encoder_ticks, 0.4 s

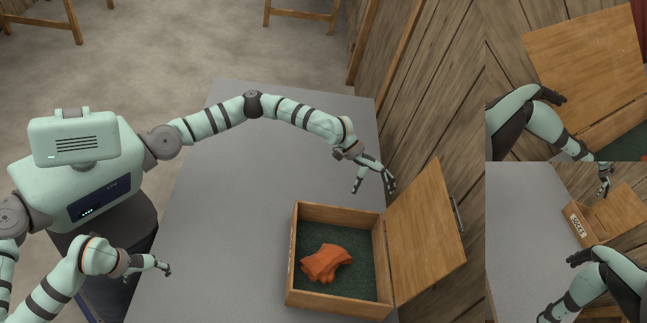R joints 88 53 -42 131 111 -95 59, 415 -24 141, 0 0 -100, 42 91 0, 81, tips 13 -11 103, 18 89 104, 3 89 105. L joints 72 99 -47 70 108 -49 52, 649 584 217, 46 -26 -85, -77 -60 -23, 81, tips 13 11 103, 18 -86 105, 3 -89 105. Torso joints 120. Base. Camera 864 -165 1049, -48 48 -74, 67 74 5
3055,2655,1571,3536,3308,973,2714,81,13,-11,103,18,89,104,3,89,105,2872,3180,1518,2844,3276,1493,2637,81,13,11,103,18,-86,105,3,-89,105,120,0,0,2048

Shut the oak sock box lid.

3060,2657,1572,3536,3313,971,2716,81,13,-10,103,18,90,104,4,90,105,2895,3150,1453,2712,3183,1671,2842,81,13,11,103,18,-89,104,4,-90,105,118,0,0,2048
